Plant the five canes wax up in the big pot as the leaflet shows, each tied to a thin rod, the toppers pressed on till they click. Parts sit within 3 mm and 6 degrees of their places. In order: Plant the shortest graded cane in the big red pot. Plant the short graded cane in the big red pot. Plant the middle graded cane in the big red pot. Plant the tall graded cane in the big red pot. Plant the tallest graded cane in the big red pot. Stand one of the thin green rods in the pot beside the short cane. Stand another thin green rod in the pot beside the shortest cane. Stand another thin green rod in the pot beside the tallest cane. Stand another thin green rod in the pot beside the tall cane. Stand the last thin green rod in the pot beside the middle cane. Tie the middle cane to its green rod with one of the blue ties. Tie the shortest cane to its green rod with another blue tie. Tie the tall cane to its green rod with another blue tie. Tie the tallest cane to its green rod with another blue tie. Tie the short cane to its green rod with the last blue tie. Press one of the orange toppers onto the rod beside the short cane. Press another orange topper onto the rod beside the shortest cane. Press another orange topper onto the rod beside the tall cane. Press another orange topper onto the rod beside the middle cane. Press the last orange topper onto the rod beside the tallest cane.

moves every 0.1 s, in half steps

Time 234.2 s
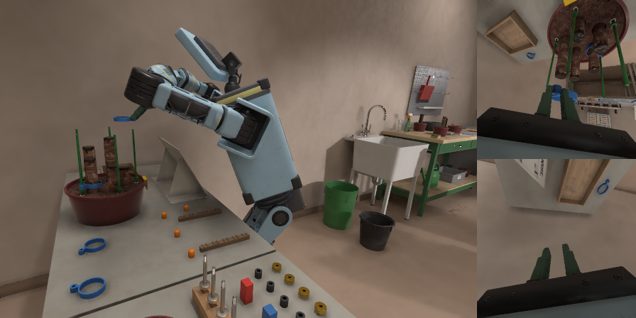C515 R376529636448576538440499420024e457510667 L387539533430571505492499400017e428505450

L489526544500478500500
L495526525500488500500
L498518507
L500508500
hold
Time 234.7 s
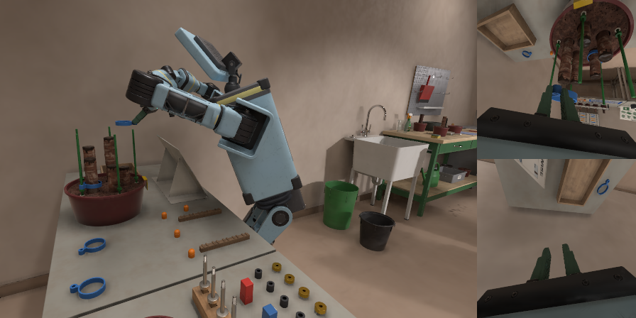C515 R376529636448576538440499420024e457510667 L386544538429571499500499400017e425506461

hold
L502500487
L504502473
L507502462
L507502458
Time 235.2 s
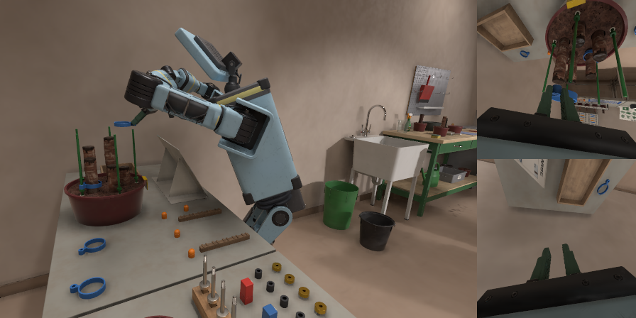C515 R376529636448576538440499420024e457510668 L387544533429571499500499400017e426506456

L507502462
L504504473
L503510489e505496490
L501516496e501502496
L500518500e498506501
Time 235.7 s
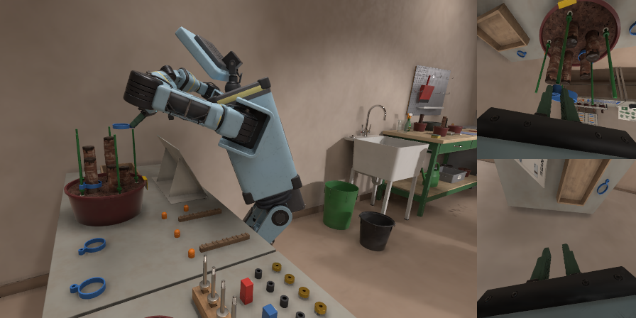C515 R376528636448576538440499420024e457509668 L388545527429571499500499400017e427507450

L500522500
L501516502
L500514500
L500510500
hold
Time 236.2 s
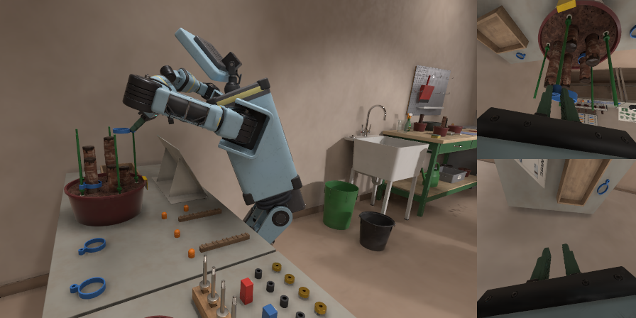C515 R376528636448576538440499420024e457510668 L388550527429571499500499400017e427509450

hold
L502522499
L502546499
L500570500
L502582499
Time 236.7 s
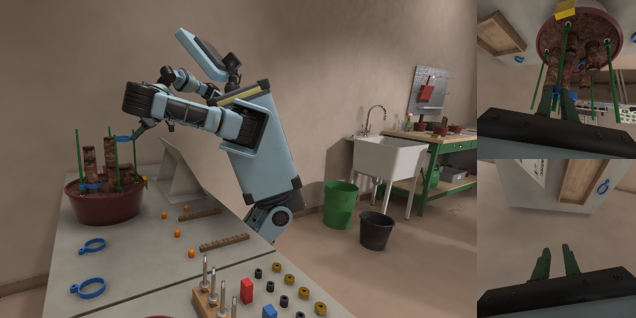C515 R376529636448576538440499420024e457510668 L388561527430571499500499400017e425514451

L502590499e489542504
L502588499
L504588499
L504590499
L502586499e493548511
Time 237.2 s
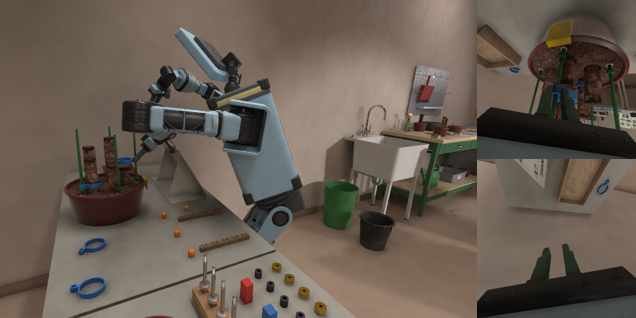C515 R376529636448576538440499420024e457510668 L389585527430571499500499400017e422527452

L502582499e495542510
L502568499
L502550499
L502536499
L502526499
